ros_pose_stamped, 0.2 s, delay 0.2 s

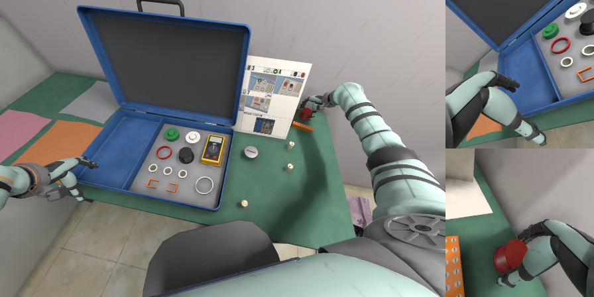R 595 -542 815, 0 0 -100, 100 0 0, 68, tips 12 -2 105, 17 80 106, 3 79 105. L 360 307 919, -10 0 -99, -99 1 10, 81, tips 13 10 103, 18 -89 104, 3 -89 105. Base. Head -12 49. Camera 149 -16 1324, 52 -13 -85, -20 -98 3
right_pose: {position: {x: 0.5953, y: -0.5419, z: 0.8146}, orientation: {x: -0.708, y: -0.706, z: -0.001, w: 0.002}}
right_gripper: {position: 0.0684}
right_thumb: {thumb_x: 0.0124, thumb_y: -0.0015, thumb_z: 0.1045}
right_index: {index_x: 0.0175, index_y: 0.0796, index_z: 0.1055}
right_middle: {middle_x: 0.0031, middle_y: 0.0794, middle_z: 0.1055}
left_pose: {position: {x: 0.3602, y: 0.3072, z: 0.9188}, orientation: {x: 0.701, y: -0.711, z: -0.035, w: 0.036}}
left_gripper: {position: 0.0806}
left_thumb: {thumb_x: 0.0127, thumb_y: 0.0103, thumb_z: 0.1033}
left_index: {index_x: 0.0178, index_y: -0.0890, index_z: 0.1043}
left_middle: {middle_x: 0.0034, middle_y: -0.0895, middle_z: 0.1053}
base: {forward: 0.0000, left: 0.0000, turn_left: 0.000}
head: {pan: -0.202, tilt: 0.851}

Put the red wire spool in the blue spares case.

right_pose: {position: {x: 0.5954, y: -0.5410, z: 0.8095}, orientation: {x: -0.708, y: -0.706, z: -0.001, w: 0.001}}
right_gripper: {position: 0.0654}
right_thumb: {thumb_x: 0.0124, thumb_y: 0.0015, thumb_z: 0.1045}
right_index: {index_x: 0.0175, index_y: 0.0776, index_z: 0.1055}
right_middle: {middle_x: 0.0031, middle_y: 0.0774, middle_z: 0.1055}
left_pose: {position: {x: 0.3599, y: 0.3072, z: 0.9190}, orientation: {x: 0.701, y: -0.711, z: -0.035, w: 0.036}}
base: {forward: 0.0000, left: -0.0001, turn_left: 0.000}
